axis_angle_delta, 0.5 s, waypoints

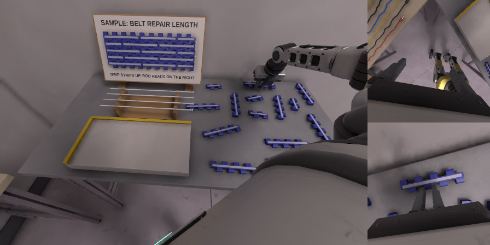R 423 -667 24, 27 -21 -94, -60 -80 0, 17. L 271 299 371, 0 0 -100, 0 -100 0, 110. Base. Head -32 51. Camera 105 -40 483, 54 -33 -78, -53 -85 0

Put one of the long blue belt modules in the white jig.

right position: 1.3 8.1 5.9; gripper: 0.0
left position: 0.0 0.0 0.0
base: 0.0 0.0 0.0
head: 0.1 0.0
